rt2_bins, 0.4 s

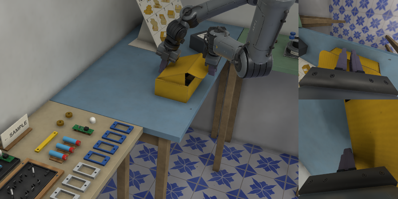R 563 -150 64, 26 4 -96, -96 -13 -26, 0. L 335 -178 120, 12 -36 -92, -9 92 -37, 14. Base. Camera -173 1222 913, 42 -73 -54, -85 -52 4

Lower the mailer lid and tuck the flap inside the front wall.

0 128 128 128 127 129 128 255 152 131 123 130 111 128 218 128 128 128
